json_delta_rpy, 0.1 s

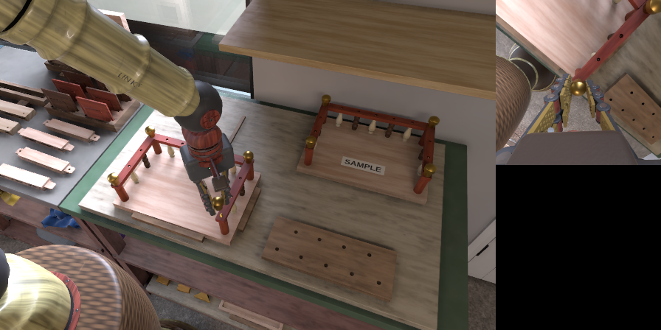R 321 -293 978, 1 0 -100, 49 -87 0, 24. Camera -93 -439 1623, 62 11 -77, 11 -99 -5

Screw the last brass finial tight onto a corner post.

{"arm": {"position": {"x": -1.4, "y": -1.2, "z": -4.9}, "grip": 0.11}}
